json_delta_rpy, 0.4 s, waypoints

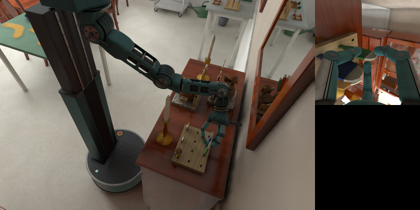R 648 -96 126, -3 -87 -50, -49 -42 76, 31, tips 0 -23 153, 21 12 152, -22 12 152. Base. Camera 565 -610 899, -22 62 -76, 93 37 3

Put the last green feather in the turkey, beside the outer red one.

{"arm": {"position": {"x": -0.8, "y": -9.8, "z": -17.7}, "rotation": {"roll": 0.4, "pitch": -0.3, "yaw": 0.0}, "grip": 0.12, "thumb": {"thumb_x": 0.0, "thumb_y": 8.2, "thumb_z": 0.0}, "index": {"index_x": -6.3, "index_y": -3.3, "index_z": 0.0}, "middle": {"middle_x": 6.3, "middle_y": -3.3, "middle_z": 0.0}}}
